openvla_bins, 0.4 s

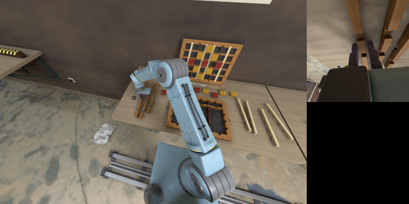R -100 -47 819, 0 58 81, 99 13 -10, 21. Base. Camera 657, 0 -59 -81

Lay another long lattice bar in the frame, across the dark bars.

128 129 130 128 128 128 75 128 128 128
